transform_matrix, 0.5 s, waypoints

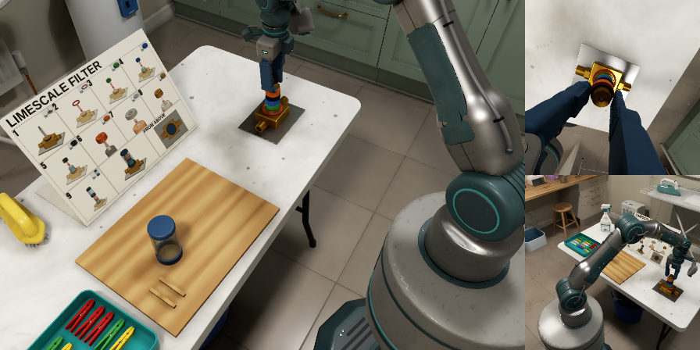R 662 -77 138, 1 -5 -100, 36 -93 5, 35. Base. Camera -48 597 876, 49 -43 -76, -66 -75 0
matrix: 0.933 0.360 0.009 0.662 0.360 -0.932 -0.049 -0.077 -0.009 0.049 -0.999 0.138; gripper: 0.035
base: 0.000 0.000 0.000

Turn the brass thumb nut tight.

matrix: 0.118 0.992 0.048 0.674 0.993 -0.118 -0.003 -0.063 0.003 0.048 -0.999 0.138
